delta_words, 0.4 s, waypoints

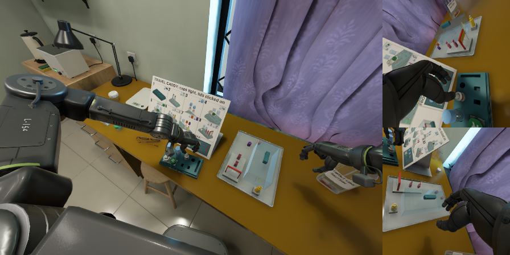R 382 404 202, 0 100 0, -25 0 97, 31, tips 12 18 104, 20 61 105, 6 61 105, -8 34 55, -18 32 50. L -8 514 316, -4 100 0, -95 -3 -31, 26, tips 12 -20 104, 20 -58 105, 5 -58 105, -8 -33 54, -18 -32 49. Base. Head 14 49. Camera 1367, 0 75 66, 100 0 0

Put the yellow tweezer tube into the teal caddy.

R right 1 away 1 close 1t500499500m500500500r500500500l501500499 L right 104 up 8 near 52 tipaway 3 cw 30 tipright 1 open 1t500500500i500499501m500499501r500499502l500500501 B500500500 E499500
